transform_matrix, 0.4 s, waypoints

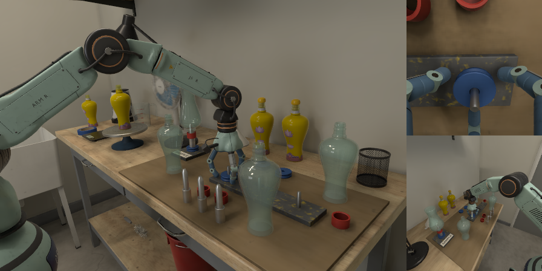R 600 -98 37, -1 0 -100, 38 92 0, 68, tips 0 -42 146, 36 21 146, -37 21 147. Base. Camera 123 -752 419, 49 82 -29, 84 -53 -7
matrix: -0.924 0.382 -0.007 0.600 0.382 0.924 0.001 -0.098 0.007 -0.002 -1.000 0.037; gripper: 0.068; thumb: 0.000 -0.042 0.146; index: 0.036 0.021 0.146; middle: -0.037 0.021 0.147
base: 0.000 0.000 0.000

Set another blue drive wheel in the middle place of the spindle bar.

matrix: -0.924 0.382 -0.007 0.599 0.382 0.924 0.001 -0.098 0.007 -0.002 -1.000 0.087; gripper: 0.069; index: 0.037 0.021 0.146
